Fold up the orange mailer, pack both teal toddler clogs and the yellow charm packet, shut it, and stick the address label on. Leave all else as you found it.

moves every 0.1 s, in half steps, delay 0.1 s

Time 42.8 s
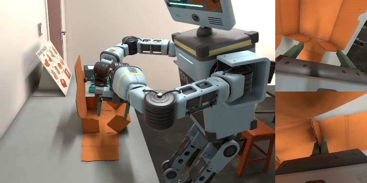C523 R457641519490600498485500599002e495566587 L480623465489599499598511515110e523575399

L449520492500500494500
L459526494502500487470
L480526496502500487500
L500520500500500492460
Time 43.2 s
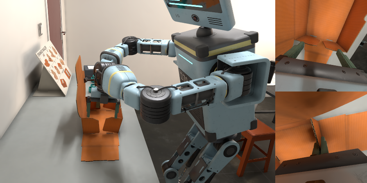C523 R457641519491600498485500599002e495566587 L470625464498600500599502515110e520574405

L504518502500500497460
L501520501499500501460
L506518500499500501470
hold
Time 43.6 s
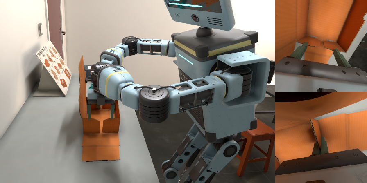C523 R458642519491600498484500599003e495567587 L470626464499600500599501515074e520575405

L506514500
hold
hold
hold
R500502500500500497513
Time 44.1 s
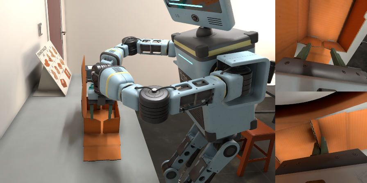C523 R458642519492600498484500599002e495567587 L470626464499600500599501515067e520575405

R500496500499500499522
R501480499
R500460500e500474503
R500436503502500493500
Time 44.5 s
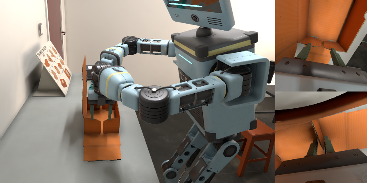C523 R458638519492600498484501599024e495564588 L471626464499600500599501515066e520575405

R500418511503500489500 L504514502499500499485
R499426534503500489500 L503516500
R498444557502500490495 L503518500
R495474578
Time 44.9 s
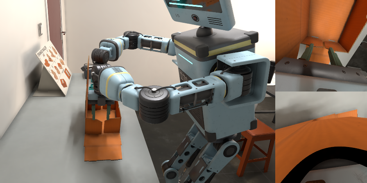C523 R458622526499600499484500599020e497557593 L470627464499600499599501515051e520575405

R494498587500500497492e530494565
R493508593e531498561
R492512592501500499496e534504558
R492522589e535508552
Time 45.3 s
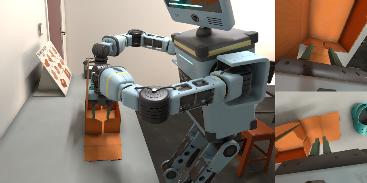C523 R457622546500600499484501599005e504557606 L470627464498600499599502515051e520575405

R494538585503500500494e531514545
R491552573
R490568563504500502500
R489574556504500502500
